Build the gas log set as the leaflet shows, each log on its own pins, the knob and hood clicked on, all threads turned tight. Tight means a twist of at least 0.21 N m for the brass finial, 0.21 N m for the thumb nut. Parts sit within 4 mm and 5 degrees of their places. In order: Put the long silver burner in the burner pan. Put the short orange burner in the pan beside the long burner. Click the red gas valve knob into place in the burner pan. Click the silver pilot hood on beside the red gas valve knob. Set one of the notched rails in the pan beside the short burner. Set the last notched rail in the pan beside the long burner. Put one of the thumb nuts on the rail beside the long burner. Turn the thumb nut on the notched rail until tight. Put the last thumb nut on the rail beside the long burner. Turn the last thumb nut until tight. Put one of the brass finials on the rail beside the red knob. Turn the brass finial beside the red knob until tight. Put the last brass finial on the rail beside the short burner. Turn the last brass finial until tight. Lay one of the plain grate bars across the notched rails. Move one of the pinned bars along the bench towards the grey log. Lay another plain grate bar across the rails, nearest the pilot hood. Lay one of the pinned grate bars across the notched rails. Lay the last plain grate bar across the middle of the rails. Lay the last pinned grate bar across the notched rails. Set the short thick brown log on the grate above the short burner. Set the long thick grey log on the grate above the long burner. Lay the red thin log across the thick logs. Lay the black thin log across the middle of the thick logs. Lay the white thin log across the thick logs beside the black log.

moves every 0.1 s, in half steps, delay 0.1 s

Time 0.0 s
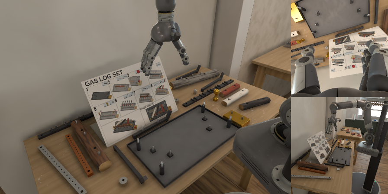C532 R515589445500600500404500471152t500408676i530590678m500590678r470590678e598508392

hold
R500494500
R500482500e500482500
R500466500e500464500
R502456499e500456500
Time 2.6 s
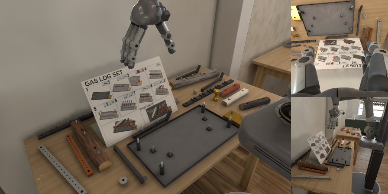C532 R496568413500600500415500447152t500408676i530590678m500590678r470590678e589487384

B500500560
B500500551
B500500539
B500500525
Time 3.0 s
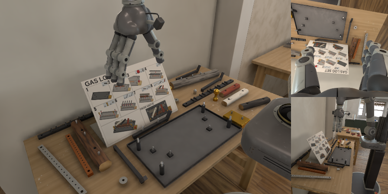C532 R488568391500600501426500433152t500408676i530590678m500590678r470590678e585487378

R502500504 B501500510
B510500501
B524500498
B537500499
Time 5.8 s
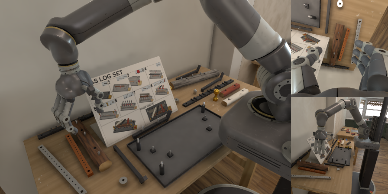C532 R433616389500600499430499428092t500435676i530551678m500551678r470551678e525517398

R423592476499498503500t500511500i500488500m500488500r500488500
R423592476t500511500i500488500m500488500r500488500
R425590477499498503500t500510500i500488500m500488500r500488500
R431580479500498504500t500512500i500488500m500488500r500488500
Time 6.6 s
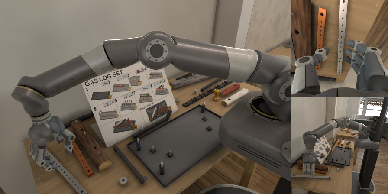C532 R406649380499600498432498427048t500458676i530529678m500529678r470529678e502556390

Rt500504499i500497499m500497499r500497499
Rt500515496i500491498m500491498r500491498
Rt500503500i500499500m500499500r500499500
Rt500512497i500495499m500495499r500495499
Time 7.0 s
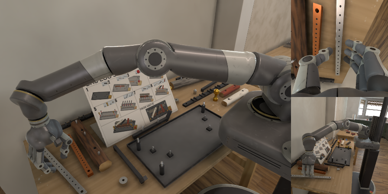C532 R404651379498600498432497427028t500471674i530522677m500522677r470522677e502559389

Rt500499501i500504501m500504501r500504501
R501510502t500499501
R501526502500498500500
R501538502
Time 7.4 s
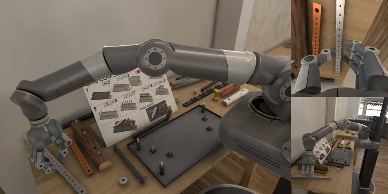C532 R404653380498600498432497426028t500473675i530524678m500524678r470524678e501560389

R501540502
R503534501
R500518500
R500506500t500504500i500496500m500496500r500496500
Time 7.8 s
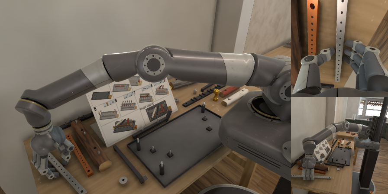C532 R405660380498600498433497426029t500473675i530525678m500525678r470525678e501564389

R500506500
Ri500496500m500496500r500496500
Rt500504500i500496500m500496500r500496500
Rt500504500i500496500m500496500r500496500
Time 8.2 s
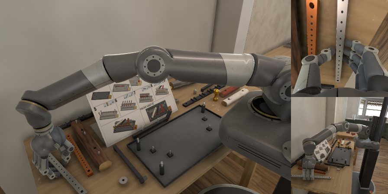C532 R405660380498600498433498426023t500475675i530521678m500521678r470521678e501564389

Ri500495500m500495500r500495500
Rt500504500i500495500m500495500r500495500
R501508497t500506498i500497499m500497499r500497499
Rt500522491i500490496m500490496r500490496
Rt500535481i500483492m500483492r500483492
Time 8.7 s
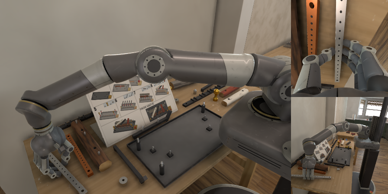C532 R405660380498600499433498426018t500476676i530518678m500518678r470518678e501564389

R499504498t500518493i500491497m500491497r500492497
R498498501498500501500t500498501i500501501m500501501r500501501
R499486503t500496501i500502501m500502501r500502501
R501470502t500495501i500503500m500503500r500503500
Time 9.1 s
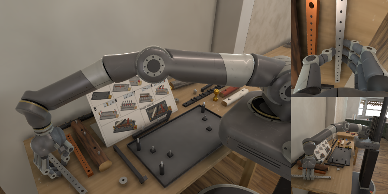C532 R404660380498600498433497426019t500476675i530518678m500518678r470518678e501563389

R500458500t500495500i500504500m500504500r500504500
R500458500i500507500m500507500r500507500
R500472500t500499500m500506500r500506500
hold
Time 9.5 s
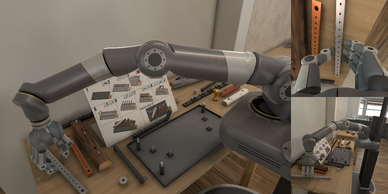C532 R404652380498600498433497426029t500471676i530523678m500523678r470523678e502559389

R502498499
hold
hold
R503516501
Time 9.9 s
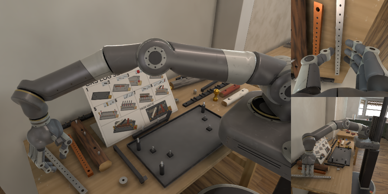C532 R404651380498600498433497426031t500472676i530526678m500526678r470526678e502559389

R503532503
R503542503499500498500
R503538501
R502526499
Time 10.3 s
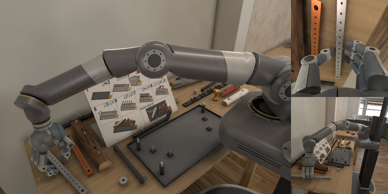C532 R405658381499600497433497426031t500472676i530526678m500526678r470526678e501563389

R500510500t500504500i500495500m500495500r500496500
R500506500t500505500i500494500r500495500
Ri500494500m500495500r500495500
Rt500505500i500494500m500494500r500495500
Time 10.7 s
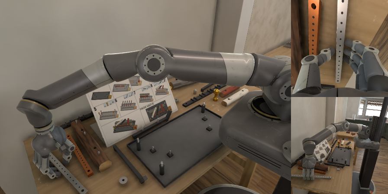C532 R405660381499600498433498426025t500474676i530522679m500522678r470523678e501564389

R499506498t500505500i500499500m500494500r500495500
Rt500505500m500494500r500495500
Rt500500499m500499500r500494500
Rt500515494i500490497m500492497r500492497
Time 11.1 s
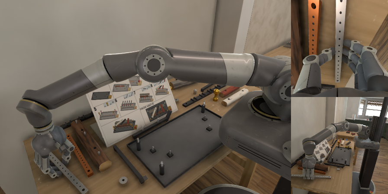C532 R405660381499600498433498426019t500476676i530520679m500518679r470518679e501564389

Rt500530486i500482493m500484493r500485493
Rt500528487i500485494m500485494r500487494
R500500500t500508497i500497499m500496499r500496499
R500492500t500497501i500504501m500502501r500502501
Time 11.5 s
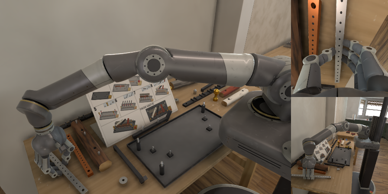C532 R405660381499600498433498426016t500478675i530517678m500517678r470517678e501564389

R500478500t500495501i500505501m500503501r500503501
R500462500t500495501i500506500m500504500r500504500
R501456502t500495500i500506500m500505500r500505500
R501464502t500497500i500505500m500507500r500508500
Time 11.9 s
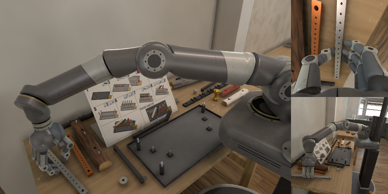C532 R405653381498600498433497426025t500472676i530523678m500521679r470521679e502560390

R500480500t500499500i500503500m500505500r500506500
Rm500503499
Rr500501499
hold
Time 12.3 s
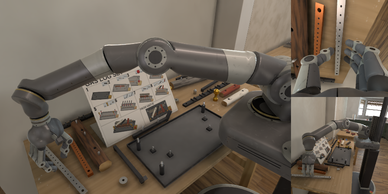C532 R405651381499600498433497426031t500471676i530526679m500526678r470527678e502558389

R501500502500502500500
R500500500500510500500
R500500500500520500500
R502500499500536500500
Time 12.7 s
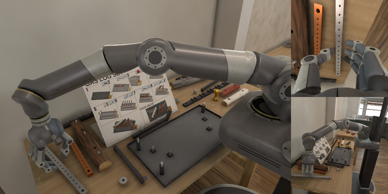C532 R405651381499600498427497432031t500471676i530526678m500526678r470526678e502558389

R503498501499554498500
R501498502501570497500
R500500500501584497500
R502502499499592498500
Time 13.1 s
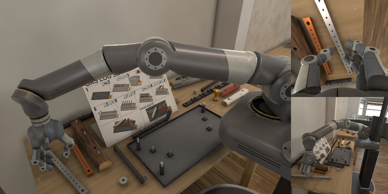C532 R405651381499600499405499469031t500471676i530526678m500526678r470526678e502558388

R501500502501594497500
R500498500501596497500
R499500498502596499500
R501500502502596499500
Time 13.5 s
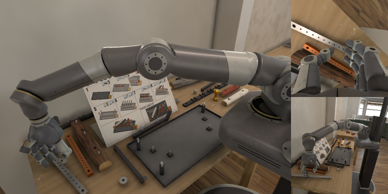C532 R405651381500600500413500549031t500471676i530526679m500526678r470526678e502559384

R503500501502596499500
R500500500502596499500
R500500500502596499500
R502500499502596499500
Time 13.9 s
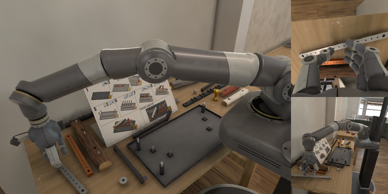C532 R405651381501600501470499595031t500471676i530526679m500526678r470526678e501560381

R500498500503596501500
R500498500503592501500
R500500500502586499500
R501500502502572499500
